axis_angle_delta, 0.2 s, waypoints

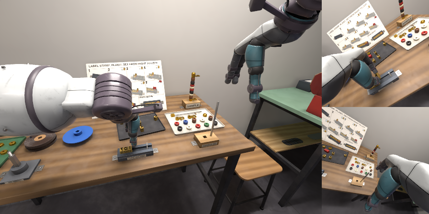R 658 -218 283, 0 0 -100, 100 0 0, 119, tips 21 -14 152, 30 130 154, 6 130 155. L 667 114 76, 2 -1 -100, -98 -21 -1, 4, tips 22 -40 153, 24 -73 155, 9 -56 79. Camera 266 2 425, 88 2 -48, 3 -100 0

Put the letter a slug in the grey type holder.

right position: 0.1 0.1 0.0
left position: -0.8 0.1 -1.0; rotation: 0.17 0.12 0.98 5.1; gripper: 0.0; thumb: 0.1 -0.9 -0.2; index: 0.2 0.8 -0.2; middle: 0.0 0.1 0.1
